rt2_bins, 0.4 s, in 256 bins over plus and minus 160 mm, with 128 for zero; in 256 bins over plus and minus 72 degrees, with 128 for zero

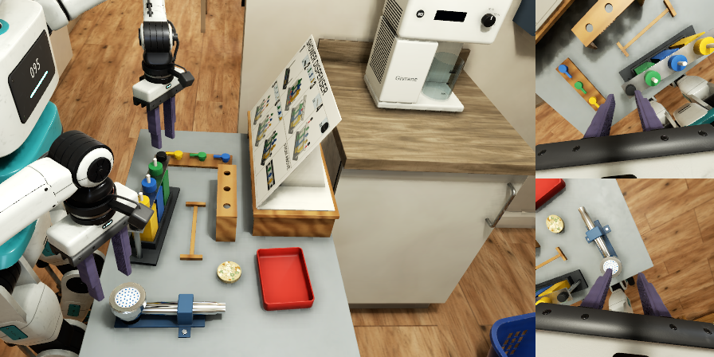R 315 -321 1013, 0 0 -100, -59 -81 0, 50. L 359 111 994, 0 0 -100, -53 -85 0, 41. Base. Camera 481 -769 1638, 13 75 -65, 99 -8 10

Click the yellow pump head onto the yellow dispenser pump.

0 128 128 128 128 128 128 154 142 200 87 128 127 164 168 128 128 128
